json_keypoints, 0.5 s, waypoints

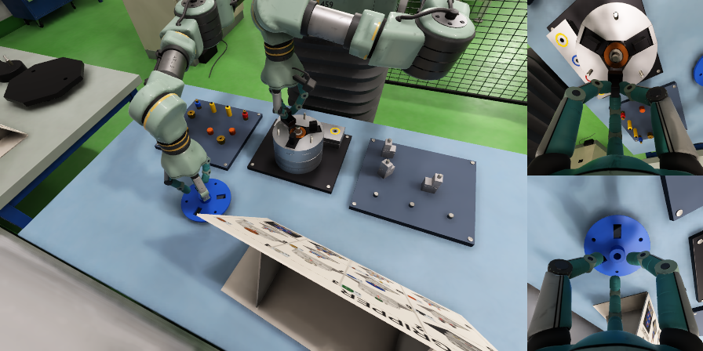R 678 -177 62, 0 0 -100, -49 87 0, 39, tips 0 -28 147, 24 14 147, -24 14 147. L 435 -41 137, -3 5 -100, 100 0 -3, 9, tips 0 13 146, 12 -6 146, -9 -5 144. Base. Camera 937 171 590, -52 -32 -79, -41 91 -10
{"right": {"points": [678.1, -176.4, 181.6, 692.6, -202.4, 61.6, 663.5, -150.6, 61.6], "thumb": [0.0, -28.2, 146.6], "index": [23.8, 13.6, 146.8], "middle": [-23.9, 13.6, 146.8]}, "left": {"points": [438.3, -46.7, 256.6, 449.5, -41.0, 136.4, 420.8, -41.1, 137.1], "thumb": [0.0, 13.1, 145.8], "index": [12.1, -5.8, 145.7], "middle": [-9.2, -5.0, 144.3]}, "base": [0.0, 0.0, 0.000]}

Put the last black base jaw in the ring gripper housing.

{"right": {"points": [678.2, -176.9, 181.4, 692.8, -203.3, 61.5, 663.4, -151.1, 61.4], "thumb": [0.0, -28.1, 146.6], "index": [24.2, 13.7, 146.9], "middle": [-24.2, 13.7, 146.9]}, "left": {"points": [443.1, -58.0, 250.7, 445.9, -44.0, 131.1, 425.9, -44.4, 132.3], "thumb": [1.0, 0.2, 138.9], "index": [-1.0, 6.0, 136.7], "middle": [-2.1, 0.9, 139.3]}}
